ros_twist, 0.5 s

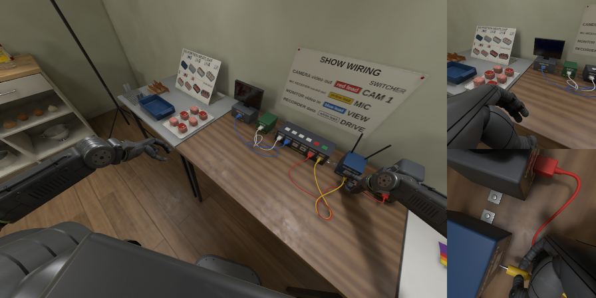R 598 -425 36, 74 49 -47, -27 -42 -87, 2, tips 14 28 91, 15 47 93, 5 38 53, -8 36 47, -19 35 43. L 409 310 205, 14 -64 -76, -97 -25 4, 27, tips 12 -19 105, 20 -59 105, 5 -59 105, -8 -34 55, -18 -33 50. Base. Camera 128 19 636, 63 16 -76, 25 -97 0

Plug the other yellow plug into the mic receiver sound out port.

right_twist: {linear: {x: 0.013, y: -0.009, z: 0.000}, angular: {x: 0.00, y: -0.01, z: -0.06}}
right_gripper: {position: 0.000}
right_thumb: {thumb_x: 0.000, thumb_y: 0.000, thumb_z: 0.000}
right_index: {index_x: 0.000, index_y: 0.000, index_z: 0.000}
right_middle: {middle_x: 0.000, middle_y: 0.000, middle_z: 0.000}
right_ring: {ring_x: 0.000, ring_y: 0.000, ring_z: 0.000}
right_little: {little_x: 0.000, little_y: 0.000, little_z: 0.000}
left_twist: {linear: {x: 0.000, y: 0.000, z: 0.000}, angular: {x: 0.00, y: 0.00, z: 0.00}}
left_gripper: {position: 0.027}
left_thumb: {thumb_x: 0.000, thumb_y: 0.000, thumb_z: 0.000}
left_index: {index_x: 0.000, index_y: 0.000, index_z: 0.000}
left_middle: {middle_x: 0.000, middle_y: 0.000, middle_z: 0.000}
left_ring: {ring_x: 0.000, ring_y: 0.000, ring_z: 0.000}
left_little: {little_x: 0.000, little_y: 0.000, little_z: 0.000}
cmd_vel: {linear: {x: 0.000, y: 0.000}, angular: {z: 0.000}}
